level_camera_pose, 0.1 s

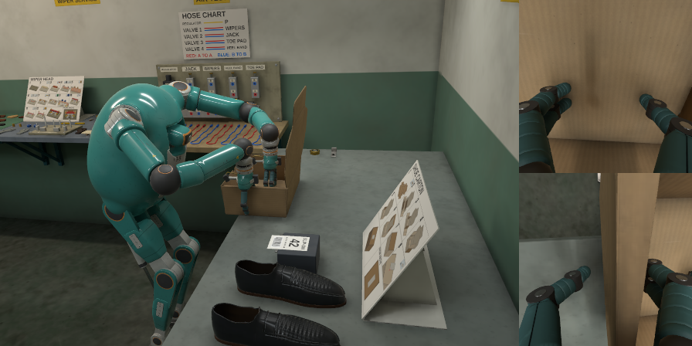R -81 699 1423, 1 100 9, 21 -9 97, 53, tips 0 -29 145, 12 42 146, -12 41 146. L 10 717 1625, -1 100 -1, 22 1 98, 93, tips 0 56 145, 12 -54 146, -12 -55 146. Base. Camera 735, -2 37 93, 100 6 0
R480675606501600509521491597053t500500500i500500500m500500500 L503679656499600499522501598093t500500500i500500500m500500500 B500500500

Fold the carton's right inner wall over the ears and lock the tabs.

R480675606501600508521492597053i500499500m500499500 L502681656499600499522502598089t500496501i500498500m500501500
